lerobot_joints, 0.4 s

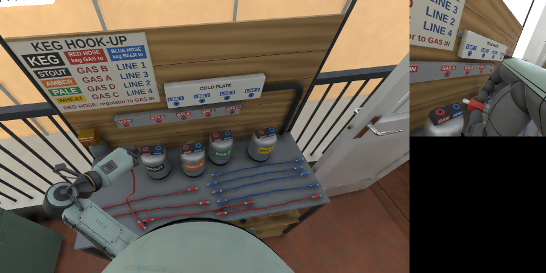R joints -54 13 108 -70 -104 84, 533 244 316, 54 -13 -83, 48 -77 43, 6, tips 22 38 129, 24 72 130, 8 54 75, -14 52 67. Torso joints 698. Base. Camera 106 -6 953, 63 -5 -78, -9 -100 0
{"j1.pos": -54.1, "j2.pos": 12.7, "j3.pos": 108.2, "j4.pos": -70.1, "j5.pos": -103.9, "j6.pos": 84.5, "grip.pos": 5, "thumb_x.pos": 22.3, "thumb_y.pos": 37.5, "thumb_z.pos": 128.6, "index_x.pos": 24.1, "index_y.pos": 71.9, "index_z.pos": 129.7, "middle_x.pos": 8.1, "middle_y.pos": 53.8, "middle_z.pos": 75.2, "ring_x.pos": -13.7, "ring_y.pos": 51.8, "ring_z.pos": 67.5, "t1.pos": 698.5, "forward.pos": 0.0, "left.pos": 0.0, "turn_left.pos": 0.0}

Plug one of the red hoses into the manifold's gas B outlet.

{"j1.pos": -40.4, "j2.pos": 8.8, "j3.pos": 116.4, "j4.pos": -58.4, "j5.pos": -104.6, "j6.pos": 83.6, "grip.pos": 0, "thumb_x.pos": 24.3, "thumb_y.pos": 48.7, "thumb_z.pos": 123.6, "index_x.pos": 26.1, "index_y.pos": 62.8, "index_z.pos": 125.6, "middle_x.pos": 8.1, "middle_y.pos": 53.9, "middle_z.pos": 75.1, "ring_x.pos": -13.7, "ring_y.pos": 51.8, "ring_z.pos": 67.5, "t1.pos": 698.5, "forward.pos": 0.0, "left.pos": 0.0, "turn_left.pos": 0.0}
